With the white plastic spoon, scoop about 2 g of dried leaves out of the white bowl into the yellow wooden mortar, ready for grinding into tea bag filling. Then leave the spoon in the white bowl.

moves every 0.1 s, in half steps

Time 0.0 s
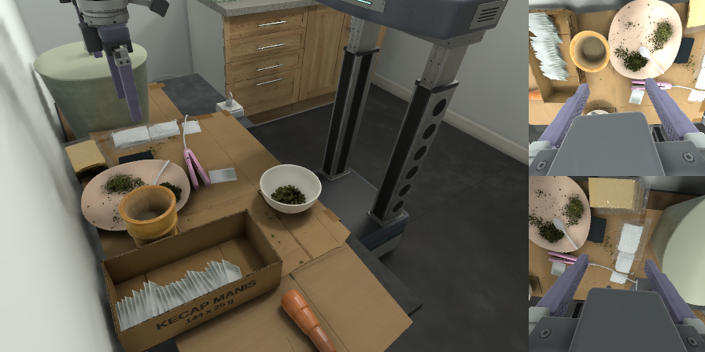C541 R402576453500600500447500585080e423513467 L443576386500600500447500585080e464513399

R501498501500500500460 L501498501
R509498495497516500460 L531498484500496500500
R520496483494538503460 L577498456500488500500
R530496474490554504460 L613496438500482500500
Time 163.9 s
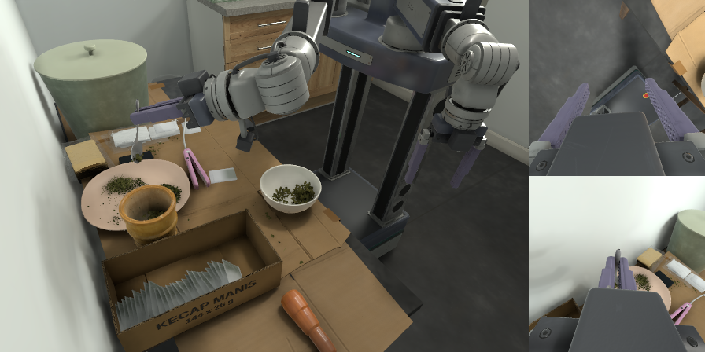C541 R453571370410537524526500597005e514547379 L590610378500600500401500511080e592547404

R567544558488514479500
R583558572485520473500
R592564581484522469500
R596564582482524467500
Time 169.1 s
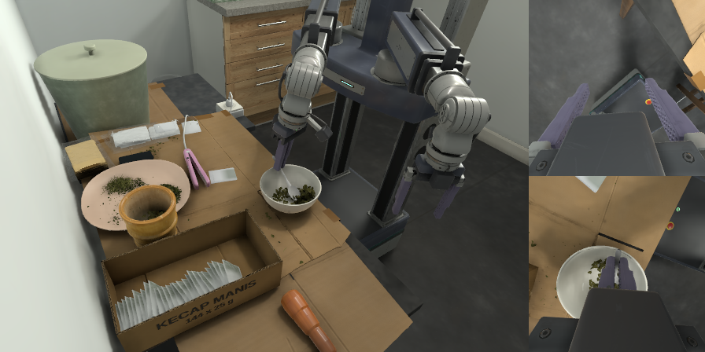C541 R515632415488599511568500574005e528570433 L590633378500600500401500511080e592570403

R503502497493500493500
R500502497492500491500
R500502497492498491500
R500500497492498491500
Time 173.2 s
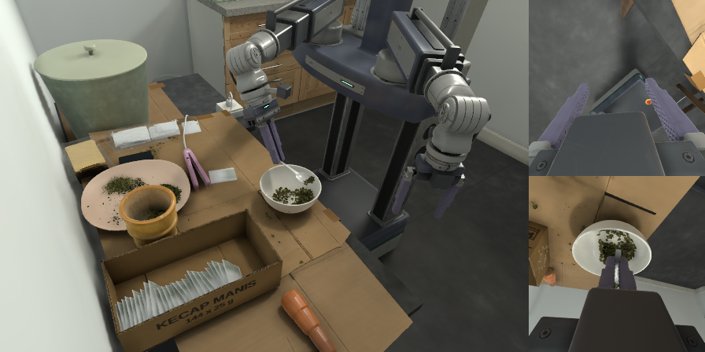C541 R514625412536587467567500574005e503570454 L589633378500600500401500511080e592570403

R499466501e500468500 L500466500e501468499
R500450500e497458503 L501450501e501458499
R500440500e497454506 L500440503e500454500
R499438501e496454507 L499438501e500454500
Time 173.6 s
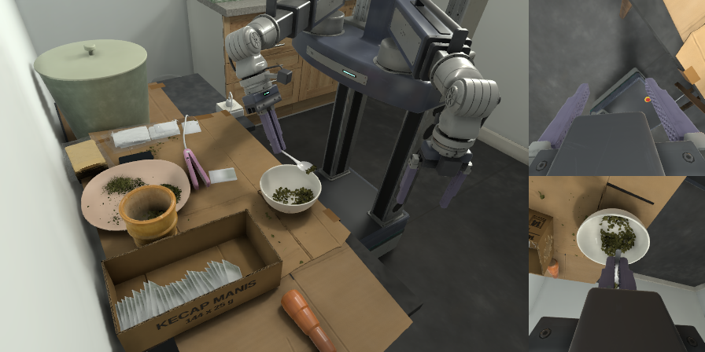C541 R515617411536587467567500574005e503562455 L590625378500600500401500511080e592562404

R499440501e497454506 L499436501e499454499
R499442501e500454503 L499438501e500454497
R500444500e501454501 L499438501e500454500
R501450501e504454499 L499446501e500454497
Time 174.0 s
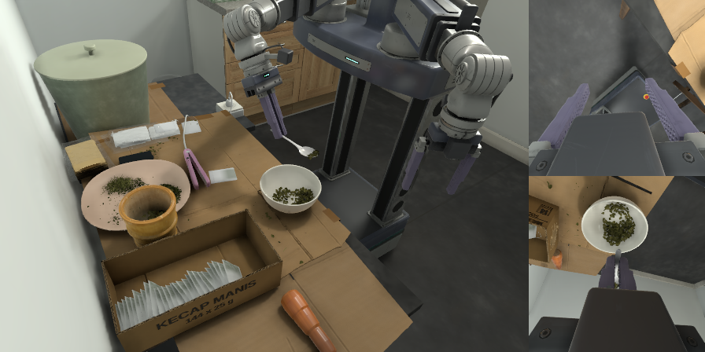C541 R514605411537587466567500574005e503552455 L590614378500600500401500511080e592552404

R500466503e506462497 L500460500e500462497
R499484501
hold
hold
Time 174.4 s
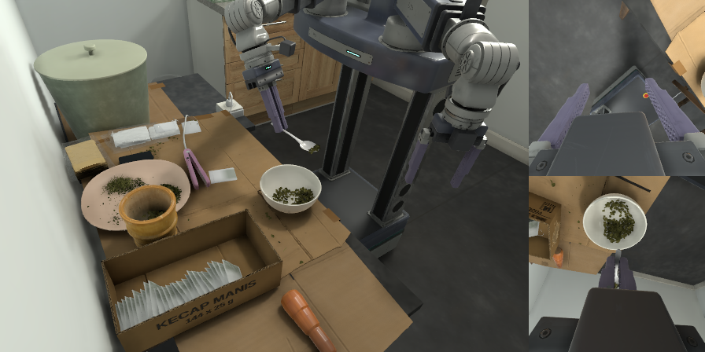C541 R514602411536588467567500574005e503547454 L590610378500600500401500511080e592547403

hold
hold
R490498498
R477498494500502500500
R456498486
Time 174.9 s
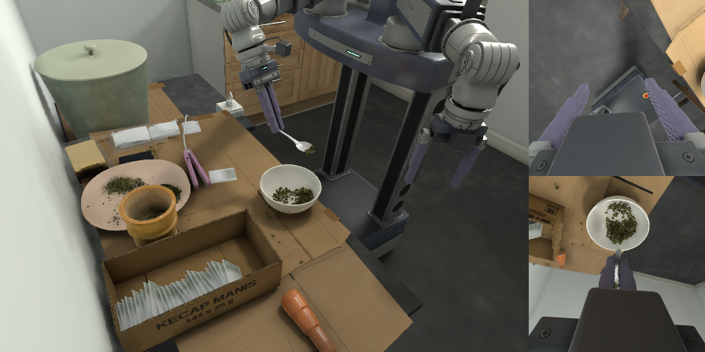C541 R512602410535588467568500573005e502547454 L590610378500600500401500511080e592547403

R438500482500502500500
R421500476501504501500
R411500471501506501500
R406500469
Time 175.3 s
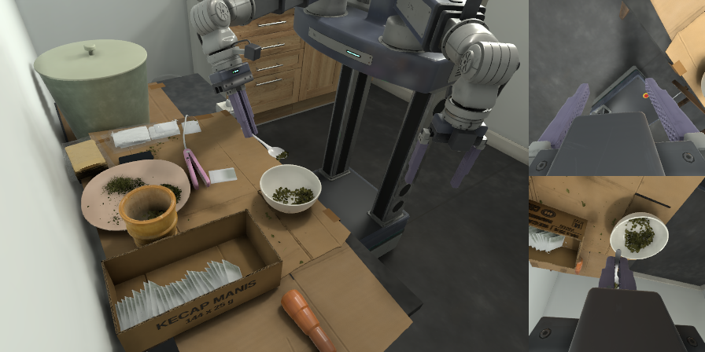C541 R495603405534588467570500572005e489547448 L590610378500600500401500511080e592547403

R407500470500504503500
R404500470500504503500
R407500470501504501500
R407500470501506501500
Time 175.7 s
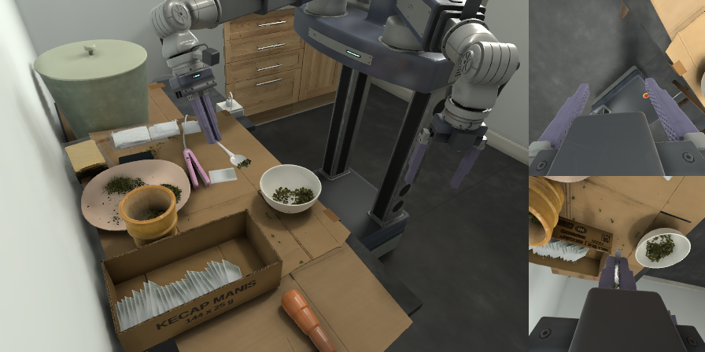C541 R478603399533588467571500570005e472547441 L590610378500600500401500511080e592547403

R407500470501506501500
R406500471501504501500
R407500470501504501500
R407500470500504503500
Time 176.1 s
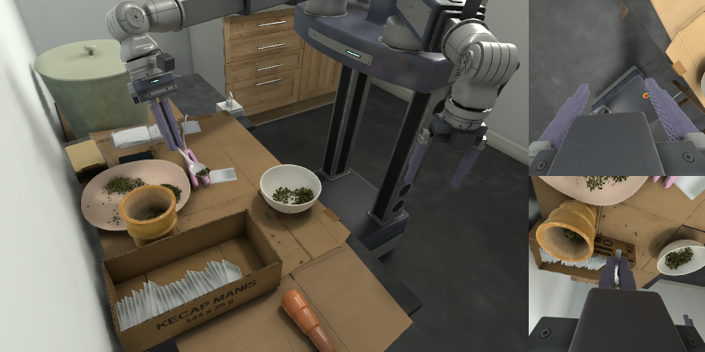C541 R457603392531589466574500567005e455547433 L590610378500600500401500511080e592547403

R407500470500504503500
R407500470501506501500
R411500471501506501500
R431500477
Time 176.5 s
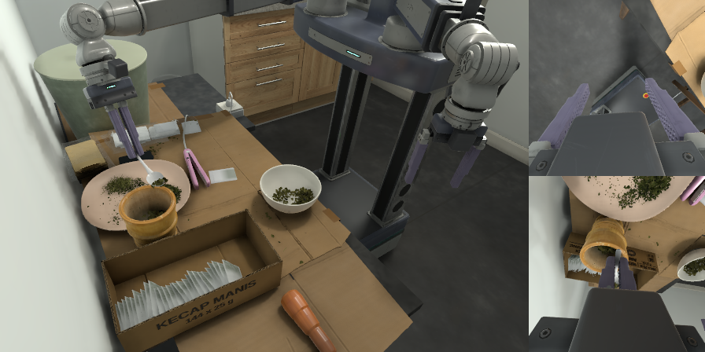C541 R438604385529590466576500565005e439547426 L590610378500600500401500511080e592547403

R456500486501500504500
R480510491508496511500 L500498503
R493520493517492523500
R503524489523488530500
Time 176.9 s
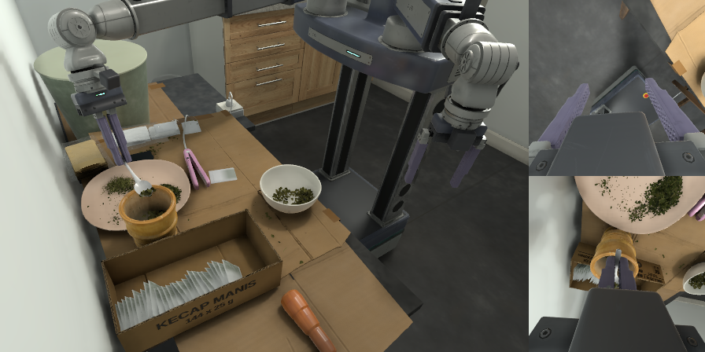C541 R434606383522593472574502567005e437547420 L590610378500600500401500511080e592547403

R504522487525486534500
R505516485526484539500
R505508485528484540500
R505500485529482542500
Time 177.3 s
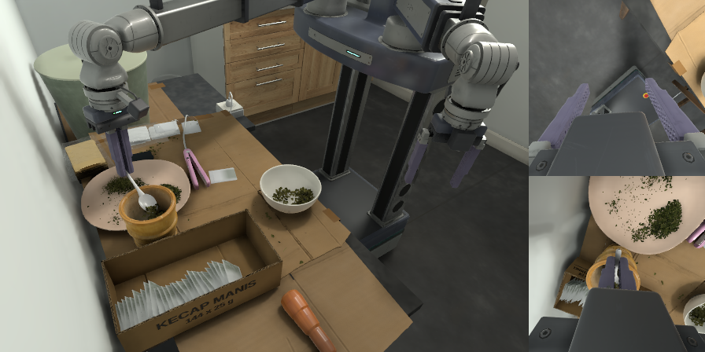C541 R435610380499600491565508575005e450547406 L590610378500600500401500511080e592547404

R506490486529482542500
R509482486529484542500
R509472486529484539500
R510464485529486539500
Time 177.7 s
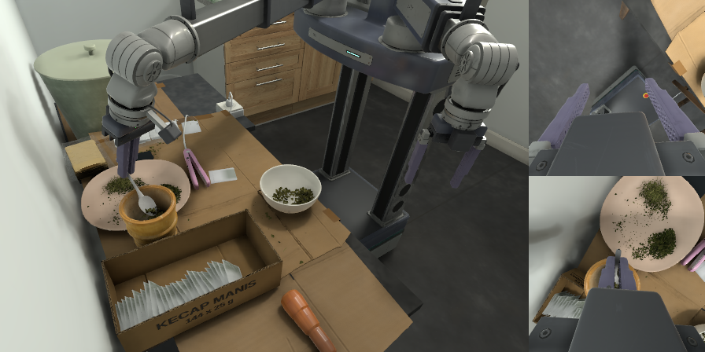C541 R437606376467594512551508585005e467547393 L590610378500600500401500511080e592547403

R513454485528486540500
R517446483526486542500
R520438483526484542500
R523430483525484543500
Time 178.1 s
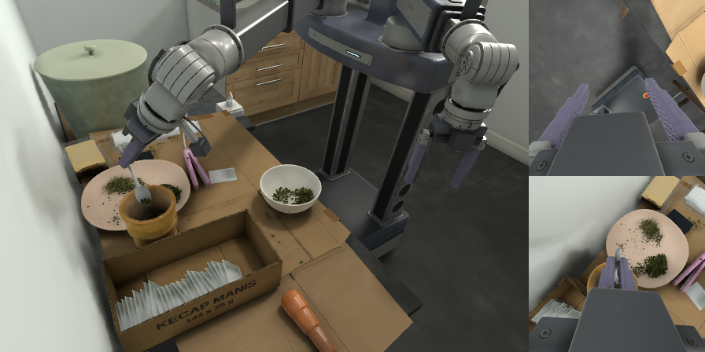C541 R440597373443579522542505591005e485547383 L590610378500600500401500511080e592547404

R524424485523484544500
R529416486522486543500
R531410486520486544500
R534404487519486546500
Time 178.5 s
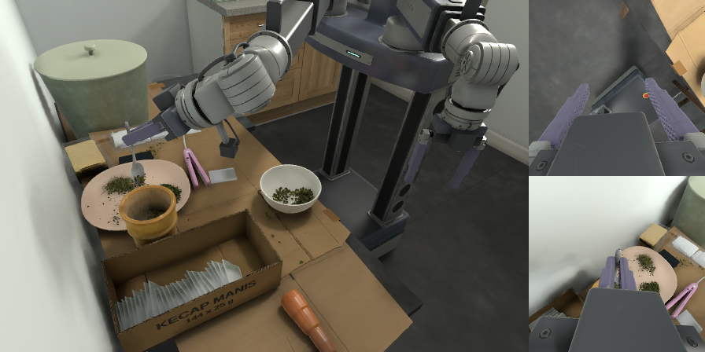C541 R447579369417550525529501596005e503547378 L590610378500600500401500511080e592547403

R533406488516486543500
R521436493511490528500
hold
hold
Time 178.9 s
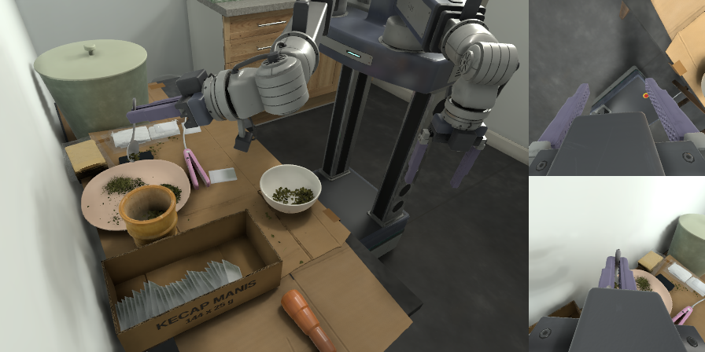C541 R451569368409534523524499597005e513547378 L590610378500600500401500511080e592547404

R497498503
hold
hold
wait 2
R500496503500500500500
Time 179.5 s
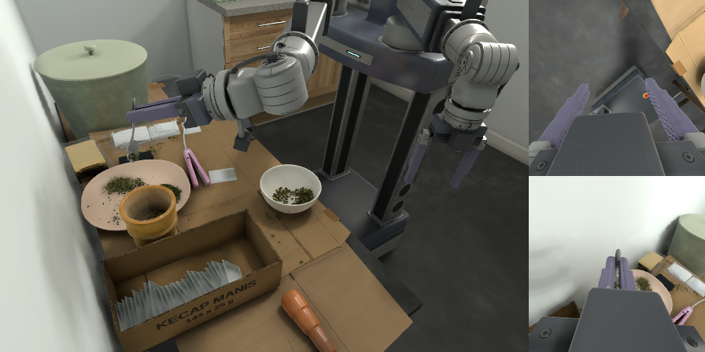C541 R451569368409534523524499597005e513547378 L590610378500600500401500511080e592547404

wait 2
R499498501
hold
R510506507500498494500
R529522519499494487500
R557544534499488476500
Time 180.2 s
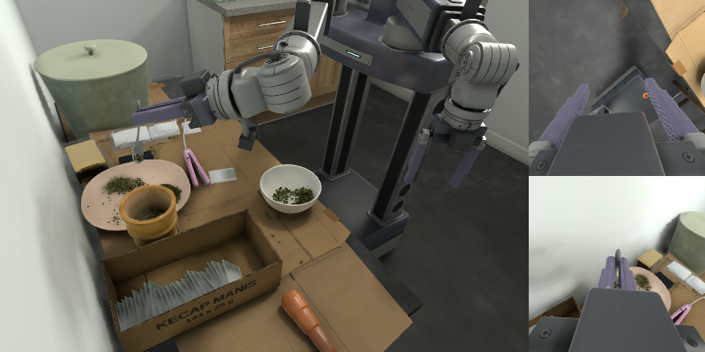C541 R453571369410537521522498598005e515547381 L590610378500600500401500511080e592547404

R581562547498482466500
R598574556497480459500
R604576556497478456500
R604572553498478455500
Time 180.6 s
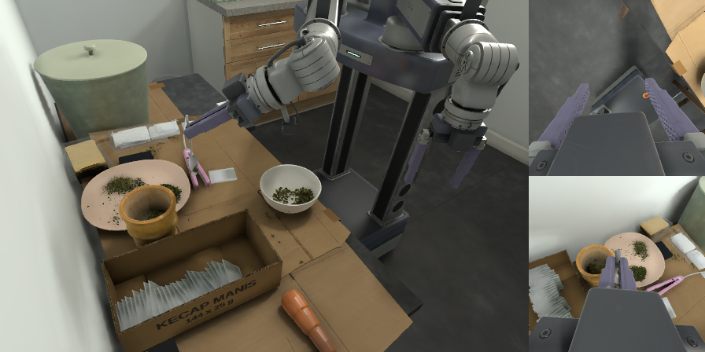C541 R469583378418556510510496599005e526547399 L590610378500600500401500511080e592547404

R602568551499480456500
R602564549498480458500
R605558546497478456500
R594548543498480460500
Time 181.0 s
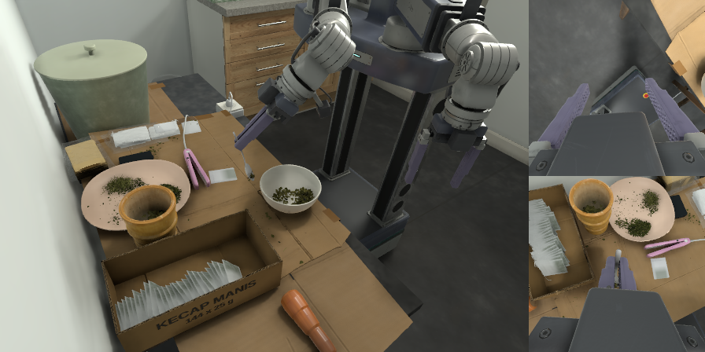C541 R494598389441580497491498600005e534547416 L590610378500600500401500511080e592547403

R574534534499486467500
R546520522499492479500
R521508510
R506500503500498497500
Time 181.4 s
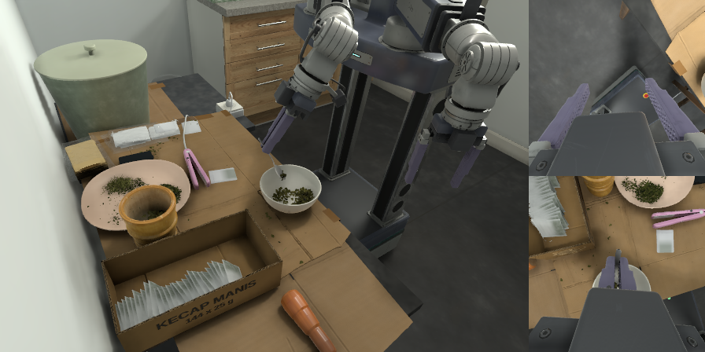C541 R505603394455589492484500599005e537547424 L590610378500600500401500511080e592547403

hold
hold
R497498503
R497506503e499506501 L499504501e499506499
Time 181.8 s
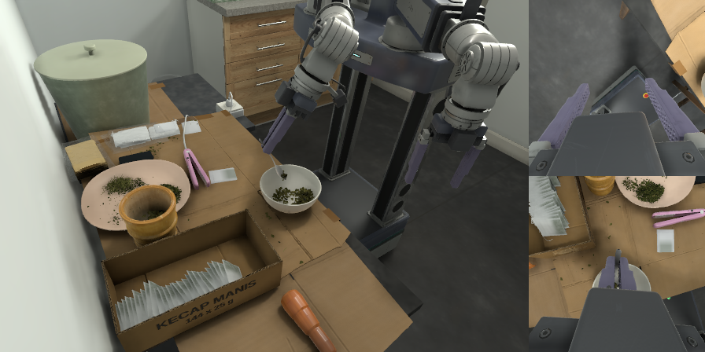C541 R505603394455589492483500599005e537547424 L590610378500600500401500511080e592547403

R499520501e499522501 L499518501e499522499
R499538501e499536499 L499536501e499536499
R499552501e496546499 L499550501e500546500
R499560501e490548498 L499560501e500548500
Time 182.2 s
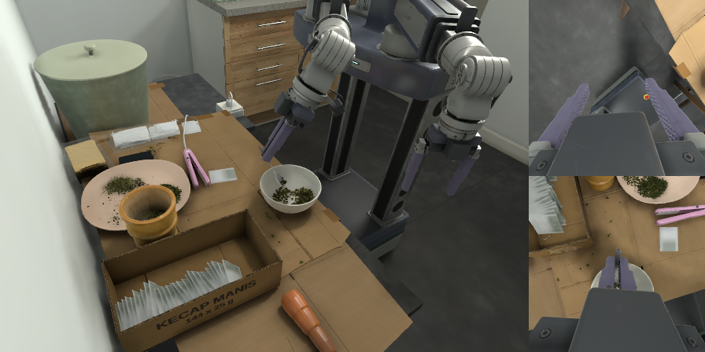C541 R505610394455589492483500599005e536554424 L590617378500600500401500511080e592554403

R499556501e493546498 L499558501e501546499
R499554501e497546500 L499558501e501546499
R499554501e497546500 L499558501e500546500
R499552501e500546500 L499554501e500546500
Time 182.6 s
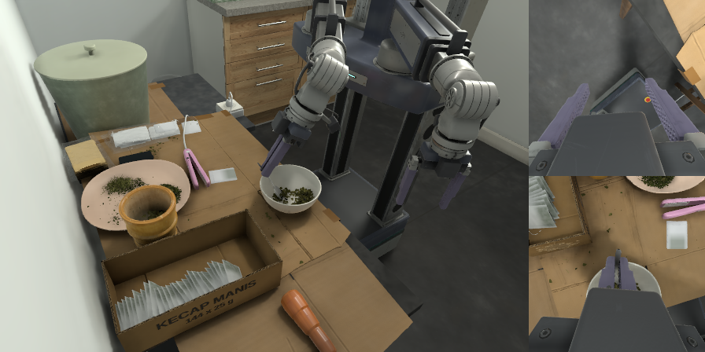C541 R505620394456590493483500599005e536564423 L590627378500600500401500511080e592564403

R499542501e506546503 L499544501e500546500
R500524503e506530503 L500528503e500530500
hold
hold
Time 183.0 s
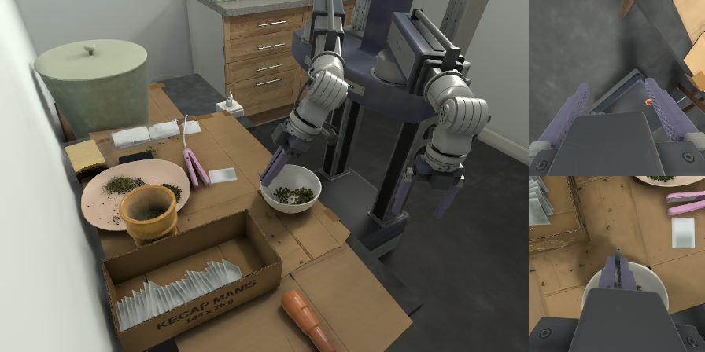C541 R505626394455589492483500599005e537571424 L590633378500600500401500511080e592571404

hold
hold
R500502500501500496500
R501506501500500492500
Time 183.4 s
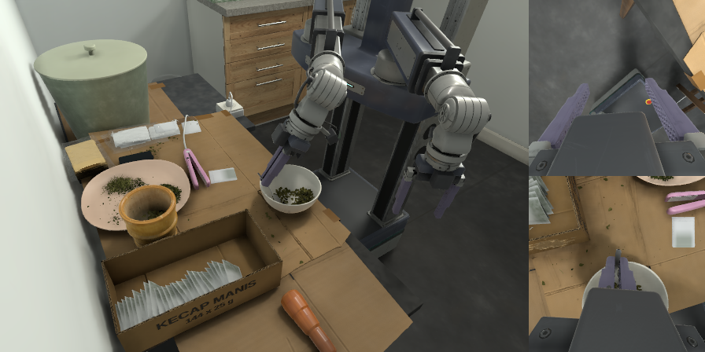C541 R505626394456590493483500599005e536570423 L590633378500600500401500511080e592570404

R503508503502500490500
R503508503502500490500
R501510501502500487500
R499512501502500484500
